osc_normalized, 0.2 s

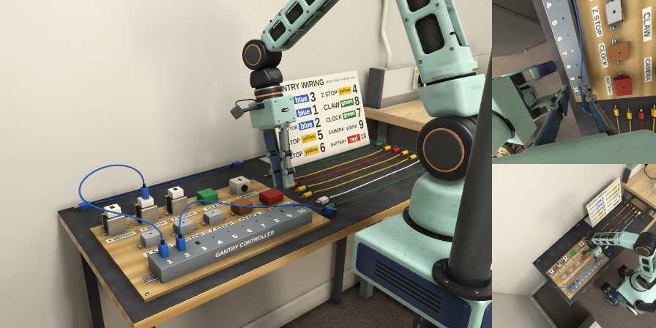R 369 98 125, -30 1 -95, 95 -1 -30, 24. Base. Camera -309 676 514, 76 -53 -37, -58 -82 -1

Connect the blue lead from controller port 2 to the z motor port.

[0.011, -0.233, -0.025, -0.189, 0.076, 0.019, 0.65, 0.000, 0.000, 0.000]
